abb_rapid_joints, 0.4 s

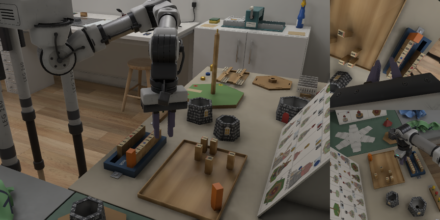R joints -53 109 87 119 72 83 -16, 652 -62 82, -1 -1 -100, -76 -65 1, 26. Torso joints 518. Camera 987 -705 495, -41 80 -43, 89 46 0
MoveAbsJ [-53.1,108.7,87.2,118.9,71.7,83.2,-16.1], vmax, fine, tool0;
g_MoveTo 25.8;
Set_torso [518.3];

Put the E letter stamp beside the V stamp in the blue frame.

MoveAbsJ [-51.1,109.8,93.9,101.8,71.3,82.5,-35.9], vmax, fine, tool0;
